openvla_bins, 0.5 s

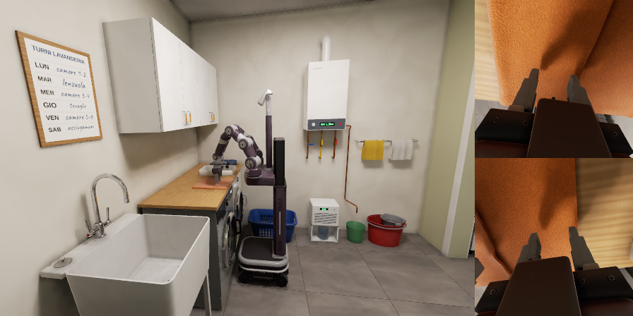R -171 174 2056, -3 98 20, 16 -20 97, 46. L -173 205 1886, 1 98 20, 19 -20 96, 47. Base. Camera 1484, -3 -98 -19

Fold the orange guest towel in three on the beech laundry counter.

88 121 143 130 127 140 125 152 116 155 128 128 128 127 128 128 128
